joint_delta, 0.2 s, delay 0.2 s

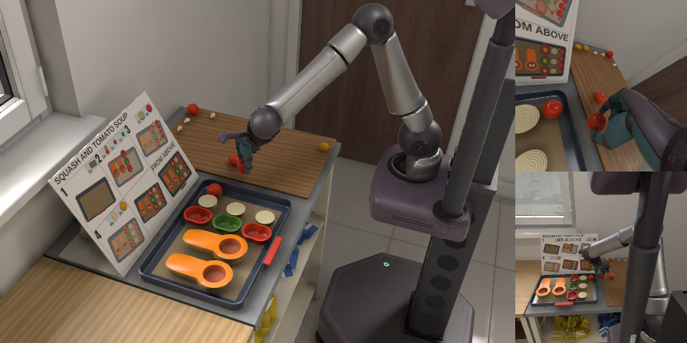R joints -9 29 34 101 -59 68 118, 504 172 95, 0 0 -100, 66 -75 1, 22, tips 15 21 124, 15 71 125, 6 43 69, -10 41 61, -21 40 56. Torso joints 556. Base. Camera 33 1331 1080, 27 -73 -63, -93 -36 1

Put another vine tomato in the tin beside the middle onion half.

R429505531536487504546485t499504500i500496499m500500500r500500499l500501499 B500500500
